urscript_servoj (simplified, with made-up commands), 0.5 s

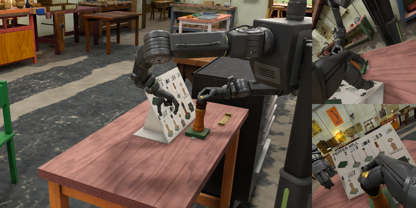R joints 25 29 -71 112 -12 -28 123, 401 108 177, -1 93 -38, 100 2 0, 0, tips 15 30 102, 15 41 102, 5 39 52, -8 37 48, -18 34 43. L joints 89 66 -122 92 137 -66 -109, 384 300 152, -10 -8 -99, 38 92 -11, 50, tips 12 -8 105, 20 -70 105, 5 -71 105, -8 -34 56, -18 -33 51. Torso joints 875. Base. Camera -707 1139 690, 77 -54 -34, -57 -82 4
right: servoj([0.4414, 0.5066, -1.2447, 1.9635, -0.2037, -0.4936, 2.1528])
right: rq_move(255)
right: set_thumb([0.015, 0.030, 0.102])
right: set_index([0.015, 0.041, 0.102])
right: set_middle([0.005, 0.039, 0.052])
right: set_ring([-0.008, 0.037, 0.048])
right: set_little([-0.018, 0.034, 0.043])
left: servoj([1.5550, 1.1539, -2.1353, 1.6097, 2.3878, -1.1580, -1.9078])
left: rq_move(98)
left: set_thumb([0.012, -0.008, 0.105])
left: set_index([0.020, -0.070, 0.105])
left: set_middle([0.005, -0.071, 0.105])
left: set_ring([-0.008, -0.034, 0.056])
left: set_little([-0.018, -0.033, 0.051])
set_torso([0.875])
set_base([0.000, 0.000, 0.0000])

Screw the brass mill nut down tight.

right: servoj([0.1473, 0.3191, -1.1041, 2.0048, -0.6311, -0.8073, 2.2792])
right: set_thumb([0.018, 0.064, 0.082])
right: set_index([0.020, 0.019, 0.087])
right: set_middle([0.005, 0.038, 0.053])
right: set_ring([-0.008, 0.036, 0.048])
right: set_little([-0.018, 0.035, 0.043])
left: rq_move(96)
left: set_thumb([0.013, -0.008, 0.105])
left: set_index([0.020, -0.070, 0.106])
left: set_ring([-0.008, -0.033, 0.055])
set_base([0.000, 0.000, 0.0002])
